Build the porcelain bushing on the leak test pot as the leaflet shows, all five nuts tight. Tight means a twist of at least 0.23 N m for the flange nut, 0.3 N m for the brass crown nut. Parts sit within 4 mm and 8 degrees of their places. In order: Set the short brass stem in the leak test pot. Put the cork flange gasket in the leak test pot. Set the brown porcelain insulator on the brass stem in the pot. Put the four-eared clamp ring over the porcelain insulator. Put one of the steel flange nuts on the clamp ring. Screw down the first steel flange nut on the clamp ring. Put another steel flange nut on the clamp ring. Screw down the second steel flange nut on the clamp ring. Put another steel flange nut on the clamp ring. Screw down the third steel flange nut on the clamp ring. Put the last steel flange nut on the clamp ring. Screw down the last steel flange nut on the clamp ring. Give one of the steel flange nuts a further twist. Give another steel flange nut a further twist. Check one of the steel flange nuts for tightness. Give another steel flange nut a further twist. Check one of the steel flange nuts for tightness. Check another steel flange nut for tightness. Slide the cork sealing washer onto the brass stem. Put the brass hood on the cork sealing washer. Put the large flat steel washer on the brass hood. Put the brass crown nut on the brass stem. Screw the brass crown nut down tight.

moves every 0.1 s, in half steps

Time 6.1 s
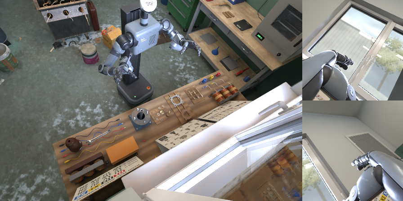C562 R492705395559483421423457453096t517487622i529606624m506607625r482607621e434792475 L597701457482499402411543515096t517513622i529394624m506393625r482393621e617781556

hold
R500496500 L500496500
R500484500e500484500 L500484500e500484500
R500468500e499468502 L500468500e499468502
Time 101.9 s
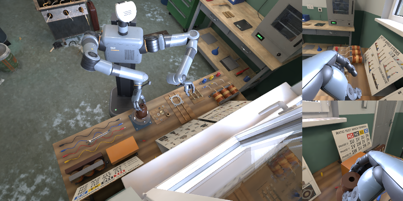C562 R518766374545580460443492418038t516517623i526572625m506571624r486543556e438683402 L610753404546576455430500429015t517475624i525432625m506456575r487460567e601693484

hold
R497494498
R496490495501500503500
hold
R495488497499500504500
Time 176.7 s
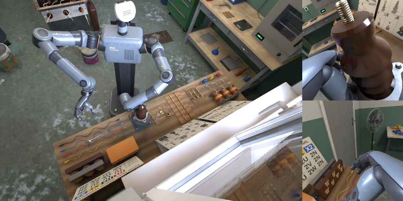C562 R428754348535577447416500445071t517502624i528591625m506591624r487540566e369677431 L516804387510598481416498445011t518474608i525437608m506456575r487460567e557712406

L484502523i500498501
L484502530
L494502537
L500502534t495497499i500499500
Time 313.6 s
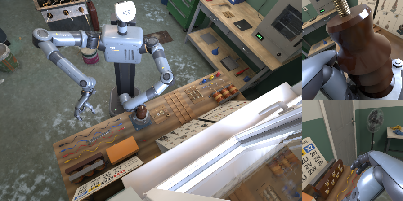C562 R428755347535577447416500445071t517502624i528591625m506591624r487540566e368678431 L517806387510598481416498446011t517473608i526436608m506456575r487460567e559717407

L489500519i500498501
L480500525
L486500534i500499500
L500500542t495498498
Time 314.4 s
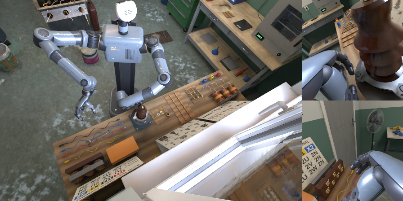C562 R429754348535577447416500445071t517502624i528591625m506591624r487540566e368678431 L508806391510598482416499446011t516472607i526433609m506456575r487460567e553719405

L509502480t501501501
L517500475
L512498469i500504499
L497500469i500505499
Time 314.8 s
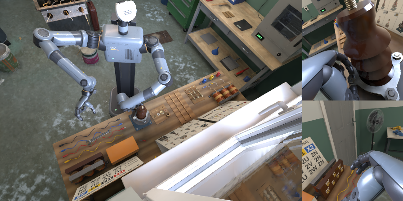C562 R429754348535577447416500445071t517502624i528591625m506591624r487540566e368678431 L511806386510598482416499446013t517473608i526432609m506456575r487460567e554718406

L495502487
L508500520i500504499
L518500534
L511502527
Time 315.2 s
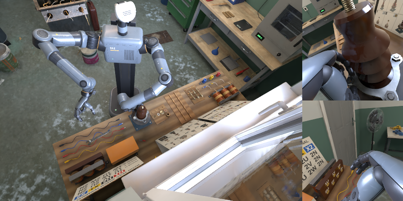C562 R428755347535577447416500445071t517502624i528591625m506591624r487540566e368678431 L512806388510598482416499446010t517473608i525437608m506456575r487460567e556717406

Li500498501
L499498504i500498501
hold
Li500498500
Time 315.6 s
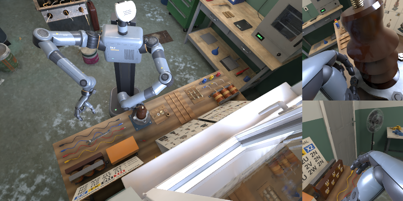C562 R428754348535577447416500445071t517502624i528591625m506591624r487540566e368678431 L512806389510598482416499446011t517473608i526435609m506456575r487460567e556718406

Li500499500
L501500498
hold
hold
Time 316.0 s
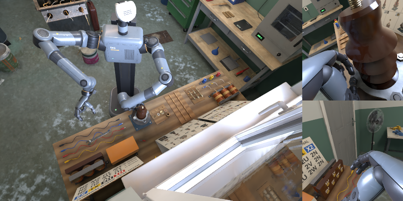C562 R428754348535577447416500445071t517502624i528591625m506591624r487540566e368678431 L512806389510598482416499446012t517473608i526434609m506456575r487460567e556718406

hold
hold
L500502500500492500500
L500502500502484501500
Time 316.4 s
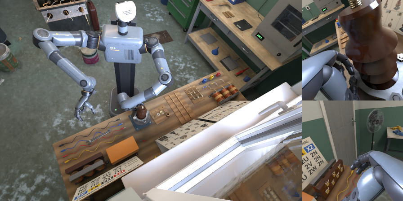C562 R428754347535577447416500445071t517502624i528591625m506591624r487540566e368678431 L512806388511598482418499443012t517473608i526434609m506456575r487460567e556718406

L500502500502480501500
L500500500502480501500
hold
L502500501
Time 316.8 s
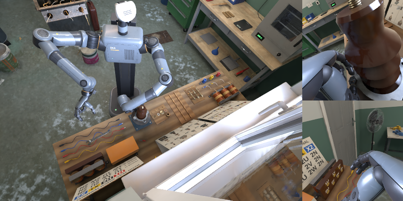C562 R428755347535577447416500445071t517502624i528591625m506591624r487540566e368678431 L512806388512598485425499434012t517473608i526434609m506456575r487460567e556720406

hold
Lt501495500i500505500
hold
Li499505500
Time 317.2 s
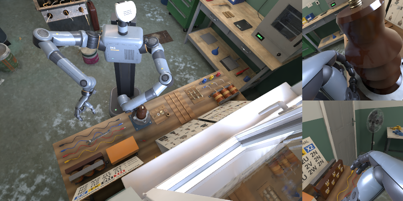C562 R428754348535577447416500445071t517502624i528591625m506591624r487540566e368678431 L512806389512598485425499434006t517470608i525439609m506456575r487460567e556720407

Lt500498500i500505500
Lt500503500i500501500
Lt501495497i500507496m500500499r500500499
Lt502486493i499514491m500500497r500500497
Lt503483492i499517489
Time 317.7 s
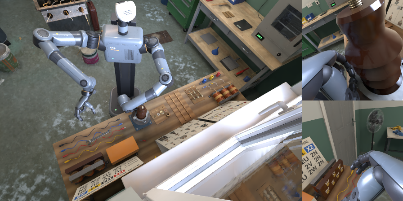C562 R428754348535577447416500445071t517502624i528591625m506591624r487540566e368678431 L513806389512598485424499434004t517469607i525441609m506456573r487460565e556720407

Lt503483491i499517488m500500497r500500497
Lt503481490i499520487m500500497r500500497
Lt503480490i498521486m500500497r500500497
Lm500500497r500500497
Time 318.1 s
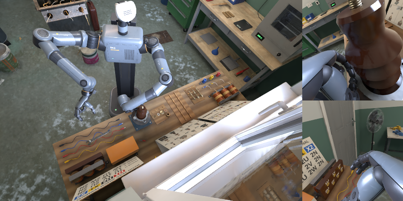C562 R428754348535577447416500445071t517502624i528591625m506591624r487540566e368678431 L513806389512598485424499434003t517468607i525441609m506456569r487460561e556720407

Lt503479489m500500497r500500497
L500502500500506500500i498521485m500500497
L500502500500520500500m500500497r500499498
L500502500500532500500
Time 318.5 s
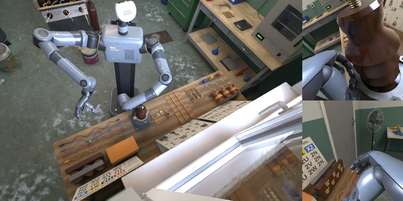C562 R428754348535577447416500445071t517502624i528591625m506591624r487540566e368678431 L513806389510598483418499442003t517468607i525441609m506456566r487459558e556719406

L502502501500536500500m500499498r500499498
L500502500500528500500
hold
Lm500500499r500499499
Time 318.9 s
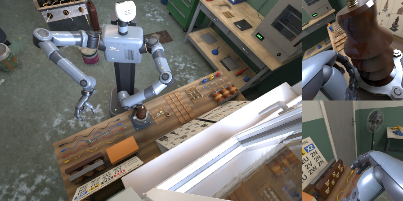C562 R428754348535577447416500445071t517502624i528591625m506591624r487540566e368678431 L513806389507598482410498456004t517468607i525441609m506455564r486458556e556717406

hold
hold
L500502500500516500500
L502502501500532500500
L502502501500538500500
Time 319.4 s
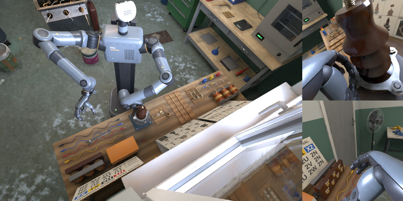C562 R428754348535577447416500445071t517502624i528591625m506591624r487540566e368678431 L513806389505598481405498470004t518468607i525441609m506455563r486457556e557715406

L502502501500540500500
L503502500500540500500
L501502498501536498500
L500502500501522498500
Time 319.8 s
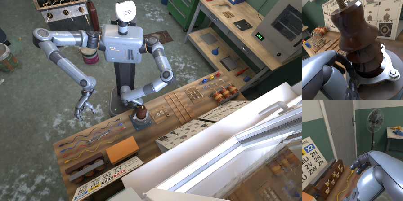C562 R428754348535577447416500445071t517502624i528591625m506591624r487540566e368678431 L513806389500598480400499496004t518468607i525441609m506455563r486457556e558711406

hold
hold
L500502500500510500500
L500502500500516500500
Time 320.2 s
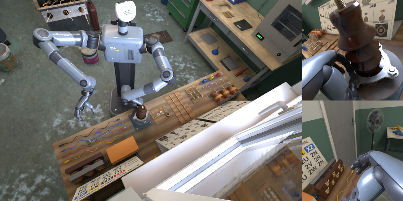C562 R428754348535577447416500445071t517502624i528591625m506591624r487540566e368678431 L513806389499598480400499502004t518468607i525441609m506455563r486457556e558710406

L500502500500512500500
hold
hold
L500502500502496501500t501489495i499512493
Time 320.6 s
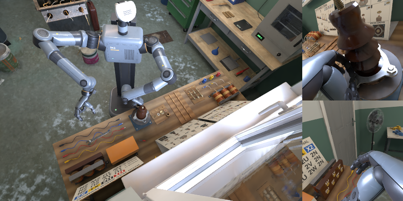C562 R428754348535577447416500445071t517502624i528591625m506591624r487540566e368678431 L513806389498598480400499505004t518468607i525441609m506455563r486457556e558710406

L500502500502490501500t501500500i500501500
L500502500500488500500t500501500i500499500
L500502500500486500500t500502500i500498500
L500502500500488500500t500503500i500497500
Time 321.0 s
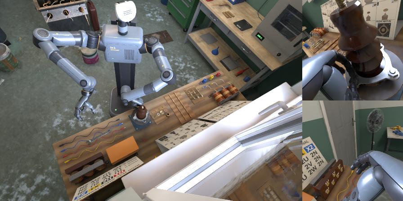C562 R428754348535577447416500445071t517502624i528591625m506591624r487540566e368678431 L513806389500598480400499495006t518470607i525440609m506455563r486457556e558711406

L500502500500490500500t500503500i500497500
Lt500505501i500495500m500501504r500501504
Lt500502500m500500506r500501505
Lm500500506r500501505
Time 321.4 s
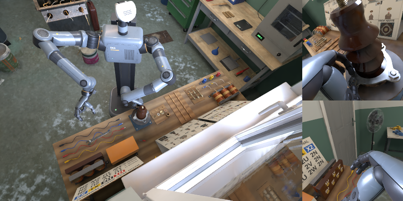C562 R428754347535577447416500445071t517502624i528591625m506591624r487540566e368678431 L513806388500598480400499492012t518474608i526435610m506456568r487458560e558712406

Lm500500506r500501506
Li500500499m500500505r500501505
Lm500501504r500501504
hold
Lr500500501
